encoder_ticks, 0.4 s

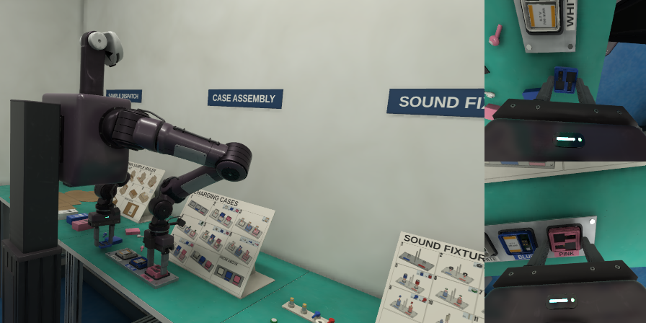R joints 74 51 -125 133 -58 -38 -17, 212 -181 39, 0 0 -100, 0 -100 0, 65. L joints 71 37 -125 133 -62 -42 84, 182 137 38, 0 0 -100, -99 10 0, 44. Torso joints 785. Base. Camera -441 -1076 550, 76 64 -12, 65 -75 8
2888,2627,627,3556,1389,1611,1858,65,2860,2464,623,3557,1337,1575,3009,44,785,0,0,2048

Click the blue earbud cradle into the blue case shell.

2922,2642,642,3593,1343,1637,1895,57,2959,2268,694,3587,1216,1716,3295,36,787,0,0,2048
